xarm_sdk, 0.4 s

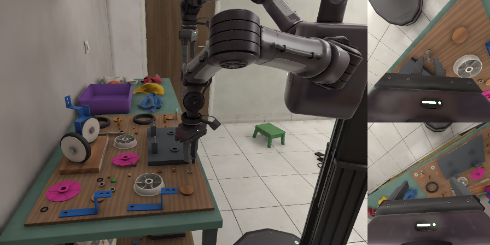R 549 -184 350, 0 0 -100, 0 100 0, 110. L 429 197 79, 0 0 -100, 41 91 0, 26. Base. Camera 247 920 531, 25 -88 -40, -96 -29 2
right.set_servo_cartesian([549.0, -184.0, 349.5, -180.0, -0.1, -180.0])
right.set_gripper_position(850)
left.set_servo_cartesian([428.9, 196.7, 79.2, 180.0, 0.2, 155.7])
left.set_gripper_position(199)
base.move(0.0, 0.0, 0.0)

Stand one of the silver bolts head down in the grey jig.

left.set_servo_cartesian([429.2, 197.3, 64.3, 179.9, 0.2, 155.7])
